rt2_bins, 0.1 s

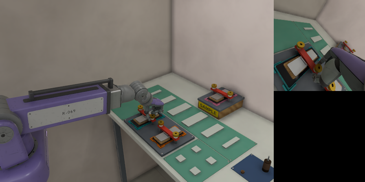R 627 190 61, -1 0 -100, 86 51 -1, 14, tips 15 22 122, 15 66 123, 6 37 87, -8 31 78, -18 33 70. Base. Camera 274 -715 766, 26 83 -50, 94 -34 -7

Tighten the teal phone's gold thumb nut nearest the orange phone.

0 128 128 128 128 128 128 254 130 142 122 130 114 122 128 127 126 128 127 126 128 127 126 128 128 128
